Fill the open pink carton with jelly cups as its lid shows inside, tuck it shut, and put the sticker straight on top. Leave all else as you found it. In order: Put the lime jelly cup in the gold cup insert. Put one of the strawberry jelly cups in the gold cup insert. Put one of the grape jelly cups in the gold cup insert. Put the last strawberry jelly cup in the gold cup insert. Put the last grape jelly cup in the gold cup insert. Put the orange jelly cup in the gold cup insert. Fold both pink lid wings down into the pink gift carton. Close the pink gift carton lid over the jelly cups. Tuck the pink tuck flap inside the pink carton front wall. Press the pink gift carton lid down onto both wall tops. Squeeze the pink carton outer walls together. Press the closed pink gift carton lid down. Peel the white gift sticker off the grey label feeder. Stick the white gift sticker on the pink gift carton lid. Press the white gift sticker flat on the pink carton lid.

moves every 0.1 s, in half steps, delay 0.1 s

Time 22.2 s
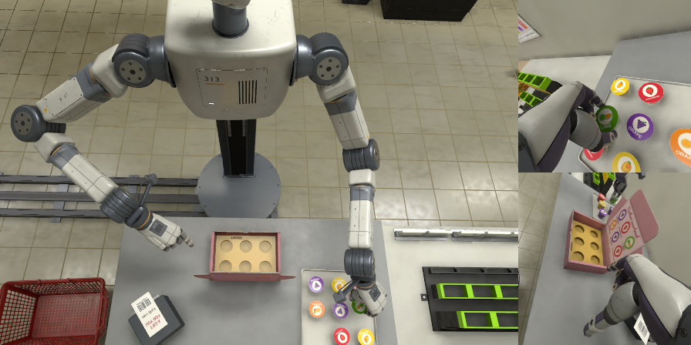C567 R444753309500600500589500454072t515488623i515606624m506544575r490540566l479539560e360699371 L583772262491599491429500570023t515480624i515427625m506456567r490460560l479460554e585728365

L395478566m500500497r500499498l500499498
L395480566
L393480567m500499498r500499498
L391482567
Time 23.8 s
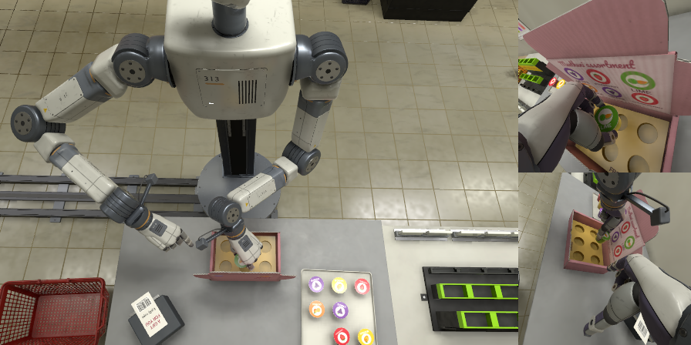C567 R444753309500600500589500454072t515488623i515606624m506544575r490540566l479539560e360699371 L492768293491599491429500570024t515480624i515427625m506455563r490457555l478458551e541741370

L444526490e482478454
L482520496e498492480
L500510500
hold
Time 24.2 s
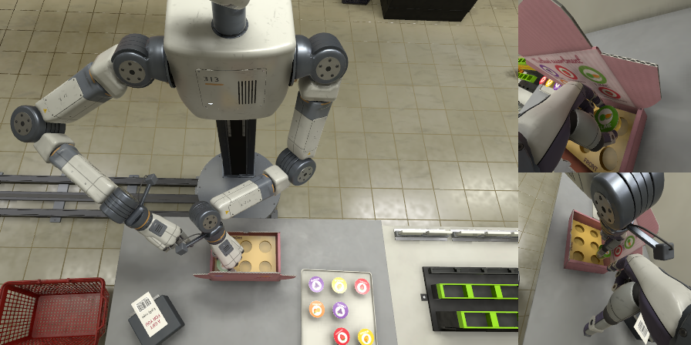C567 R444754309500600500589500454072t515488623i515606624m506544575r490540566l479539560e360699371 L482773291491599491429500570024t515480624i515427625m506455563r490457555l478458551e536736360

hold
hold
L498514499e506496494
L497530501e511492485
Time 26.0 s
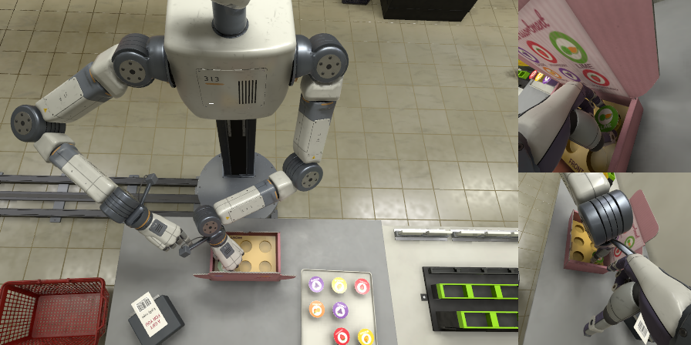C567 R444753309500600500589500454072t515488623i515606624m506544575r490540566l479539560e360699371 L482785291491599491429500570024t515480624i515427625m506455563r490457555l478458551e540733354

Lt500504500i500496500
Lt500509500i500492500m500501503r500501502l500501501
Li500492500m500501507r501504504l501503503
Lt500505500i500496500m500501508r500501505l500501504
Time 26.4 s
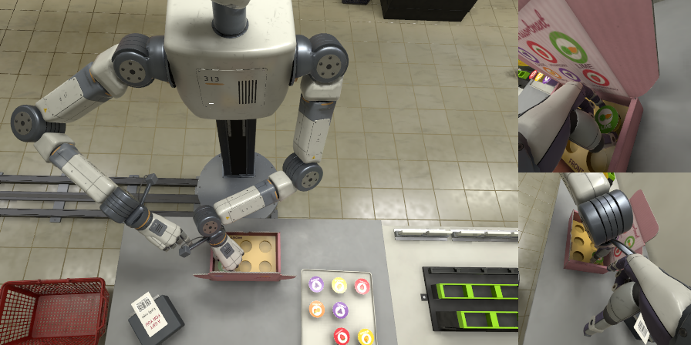C567 R444753309500600500589500454072t515488623i515606624m506544575r490540566l479539560e360699371 L482785291491599491429500570031t515485624i515422625m506456563r490457556l478458551e540733354

Lm500500506r500501503l501501503
Lm500500505r500499505l501501506
hold
L502490501
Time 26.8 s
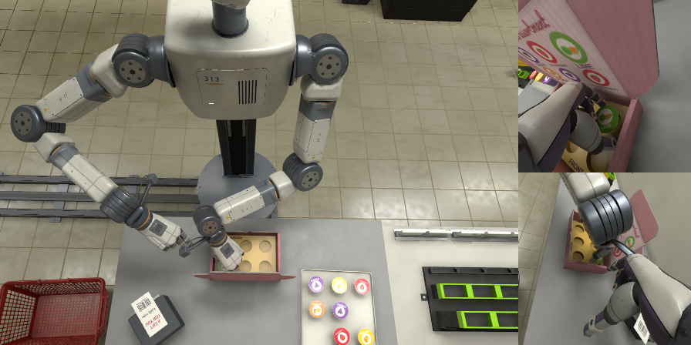C567 R444753309500600500589500454072t515488623i515606624m506544575r490540566l479539560e360699371 L482785291491599491429500570038t515490624i515417625m506457572r490459561l478461556e540733354

L504470501r500500502
L526454505
L564450511r500501501
L597454518r500501501e594500510
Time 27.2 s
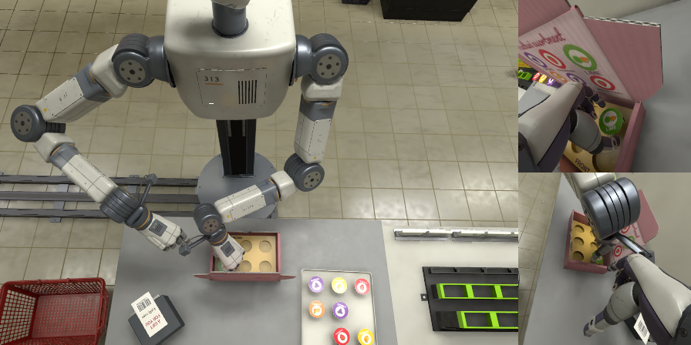C567 R444754309500600500589500454072t515488623i515606624m506544575r490540566l479539560e360699371 L483779291491599491429500570038t515490624i515418625m506457574r490459565l479461559e543733354

L613460521e606496517
L618464521e608492524
L616466520e606488529
L614464511e602480528
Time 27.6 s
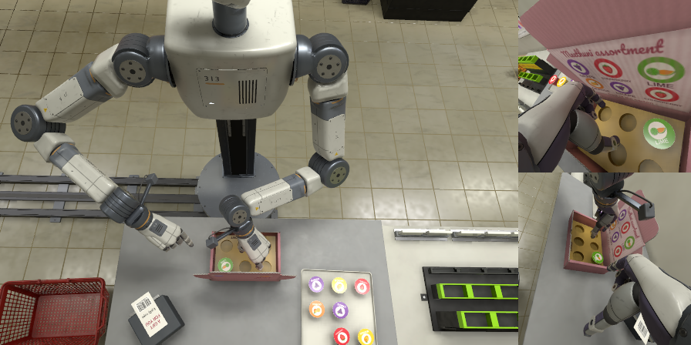C567 R444753309500600500589500454072t515488623i515606624m506544575r490540566l479539560e360699371 L504771295491599491429500570038t515490624i515418625m506457574r490460566l479461559e563733358

L613464498e595472524
L611464478e584466514
L605464457e573462503
L593478436e554462495
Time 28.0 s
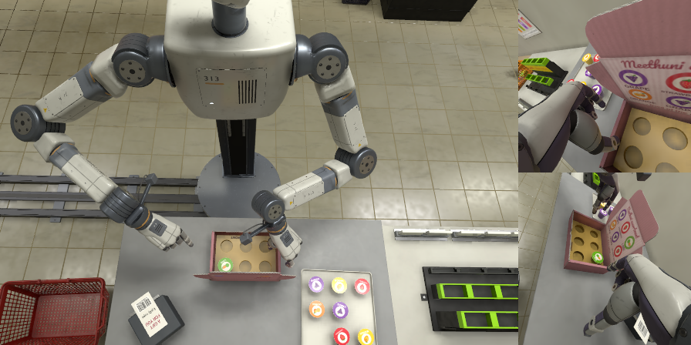C567 R444753309500600500589500454072t515488623i515606624m506544575r490540566l479539560e360699371 L527764295491599491429500570038t515490624i515418625m506457574r490460566l479461559e583728363

L581500422
L572516410
L569526403
L567530400
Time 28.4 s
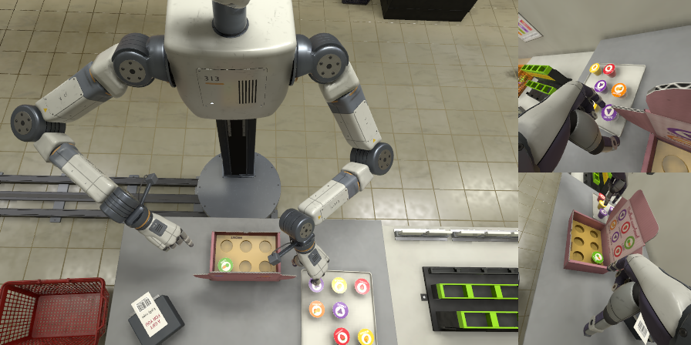C567 R444753309500600500589500454072t515488623i515606624m506544575r490540566l479539560e360699371 L544762280491599492429499570038t515490624i515418625m506457574r490460566l479461559e591721361

L568532398e490480461
L565530400e486478455
L565530400
L566534398
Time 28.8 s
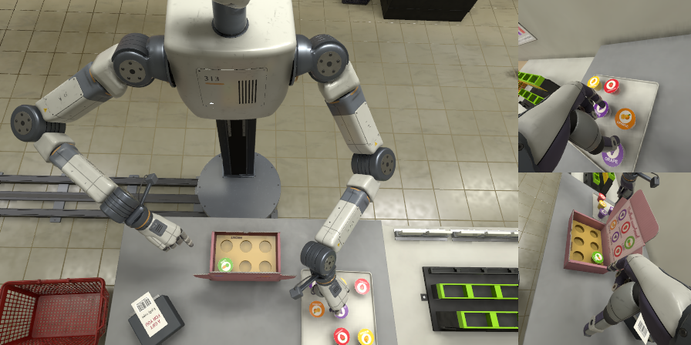C567 R444753309500600500589500454072t515488623i515606624m506544575r490540566l479539560e360699371 L558768260491599492429499570038t515490624i515418625m506457574r490460566l479461559e589717353

L569536395
L557532414
L532526448
L511518480499500497500
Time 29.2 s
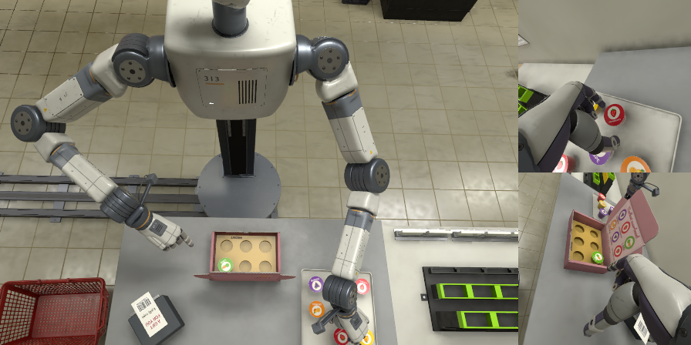C567 R444753309500600500589500454072t515488623i515606624m506544575r490540566l479539560e360699371 L572775241490599492429499570038t515490624i515418625m506457574r490460566l479461559e581713342

hold
hold
hold
hold
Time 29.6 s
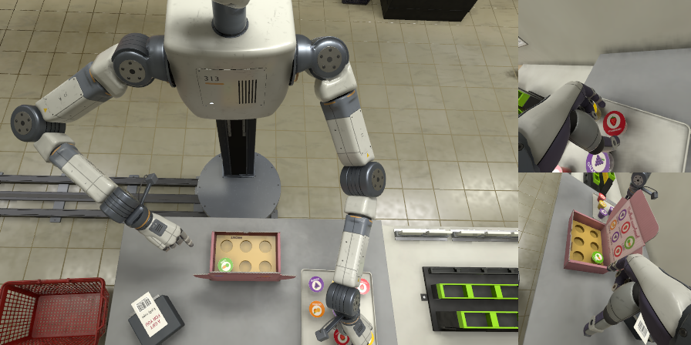C567 R444753309500600500589500454072t515488623i515606624m506544575r490540566l479539560e360699371 L573777238491599492429500570038t515490624i515418625m506457574r490460566l479461559e578712340

L498502499
hold
L498508499
L498522499
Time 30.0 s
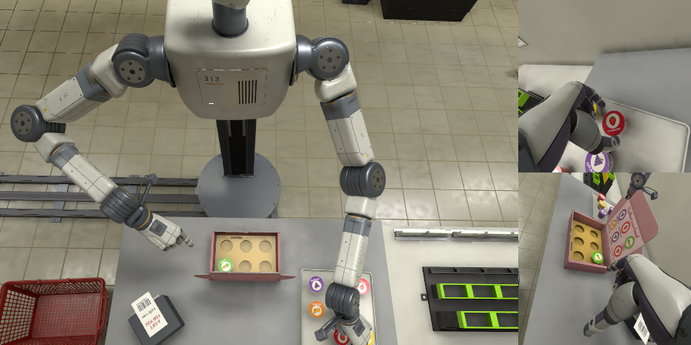C567 R444753309500600500589500454072t515488623i515606624m506544575r490540566l479539560e360699371 L573777238492599491429500570038t515490624i515418625m506457574r490460566l479461559e578712340

L498534499
L500540500
L501530498
L500516500
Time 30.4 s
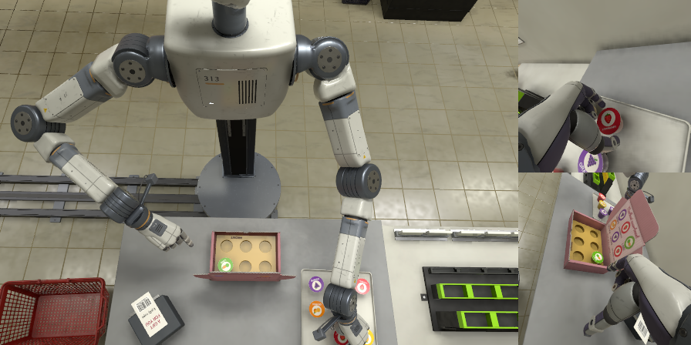C567 R444753309500600500589500454072t515488623i515606624m506544575r490540566l479539560e360699371 L573783238492599492429500570038t515490624i515418625m506457574r490460566l479461559e575713339

hold
hold
Lt500495500i500505500
hold
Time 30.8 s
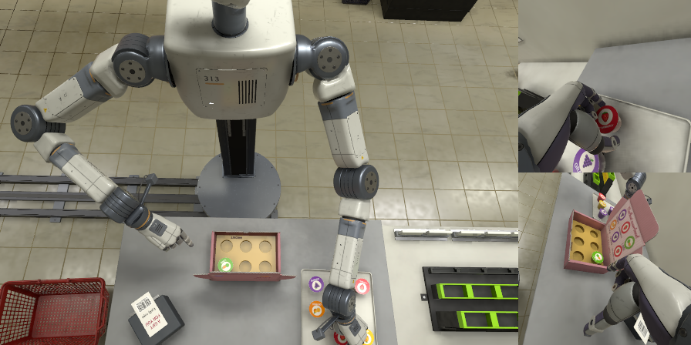C567 R444753309500600500589500454072t515488623i515606624m506544575r490540566l479539560e360699371 L573785238492599491429500570038t515490624i515418625m506457574r490460566l479461559e574714339

Li500505500
Lt500496500i500505500
Lt500496500
Lt500496500i500504500
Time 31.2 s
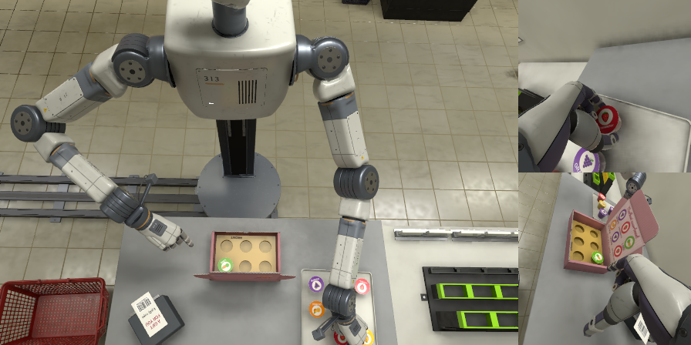C567 R444753309500600500589500454072t515488623i515606624m506544575r490540566l479539560e360699371 L573785238492599491429500570029t515485624i515424625m506457574r490460566l479461559e574714339

Lt500496500i500504500
Lt500498500i500502500
Lt501494499i501506499m500500499r500500498l500499499
Lt501489498i502510498m500500497r500500497l501500497
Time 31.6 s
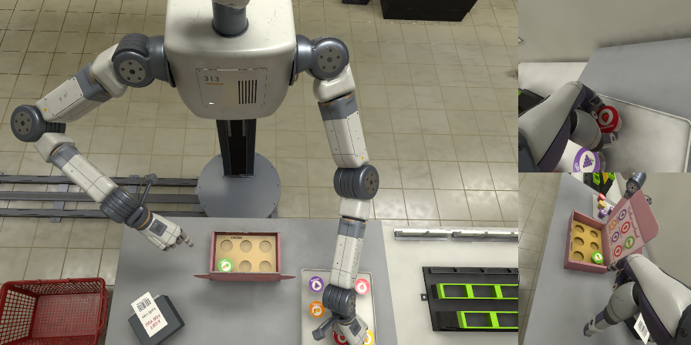C567 R444753309500600500589500454072t515488623i515606624m506544575r490540566l479539560e360699371 L573785238492599491429500570026t515482625i515426625m506457574r490460566l479461559e574714339

L500488500i502511498l501500497
L500464500t500489498i501512498m500500497r500500497l501500497
L491444514m500500497r500500497e541494516
L476434539m500500497r500500497l500500498
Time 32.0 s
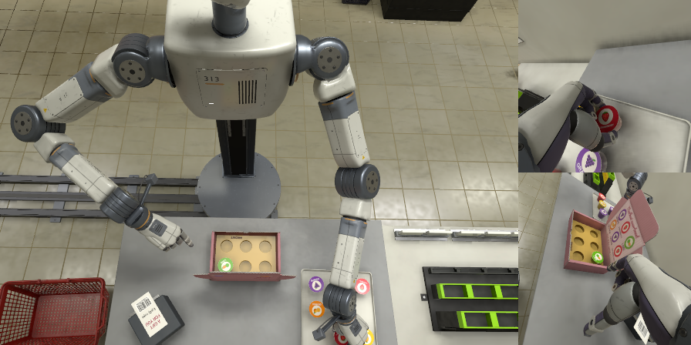C567 R444754309500600500589500454072t515488623i515606624m506544575r490540566l479539560e360699371 L573782238492599491429500570023t515480624i516427625m506457571r490460563l479461556e575714339

L460442569m500500497r500500497l500500498
L447454590
L438466604m500500497r500499497l500499498
L436472607
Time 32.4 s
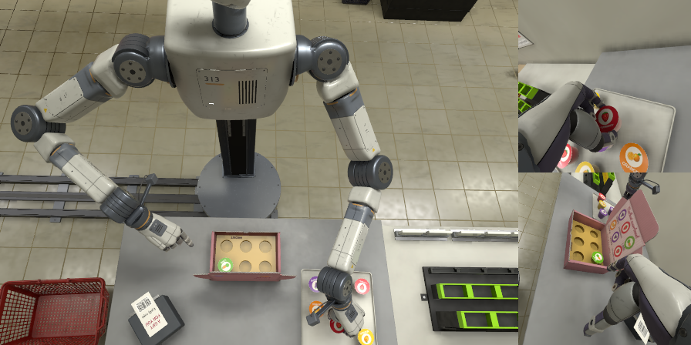C567 R444753309500600500589500454072t515488623i515606624m506544575r490540566l479539560e360699371 L566770249492599491429501570023t515480624i515427625m506457567r491460559l479461554e586715348

L436472609t501490498m500500497l500499498e528514549
L434472609m500499498r499499499l500499499e523512544
L435472607e513514536
L431472604e502518530
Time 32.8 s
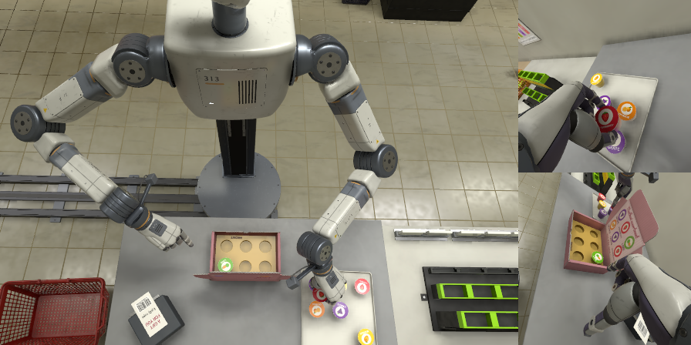C567 R444753309500600500589500454072t515488623i515606624m506544575r490540566l479539560e360699371 L553764271492599491429501570023t515480624i515427625m506456564r490459557l479459552e592719358

L426470595t501490499m500499499r500499499l500499499
L414470585
L404482567
L396500539
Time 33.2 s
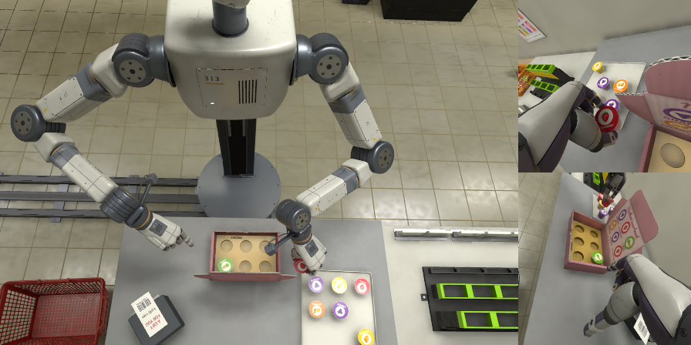C567 R444753309500600500589500454072t515488623i515606624m506544575r490540566l479539560e360699371 L539758290492599491429501570024t515481624i515428625m506455563r490458556l478458551e590723363

L389522511e413530469
L387540491e406526464
L384552480e400522466
L383558478e395518473
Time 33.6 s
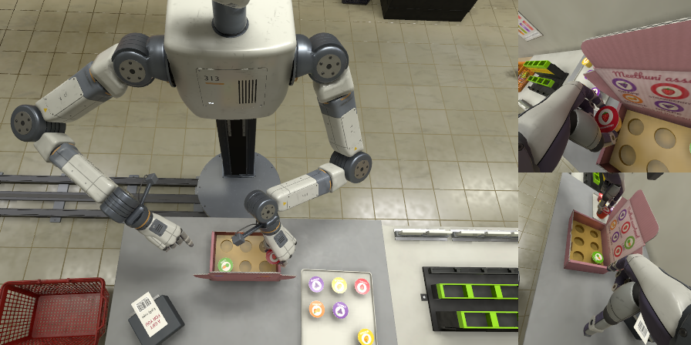C567 R444753309500600500589500454072t515488623i515606624m506544575r490540566l479539560e360699371 L517762294492599491429500570024t515481624i515428625m506455562r490458556l478458551e574729358

L405550481
L446538490
L482524496
L500512500
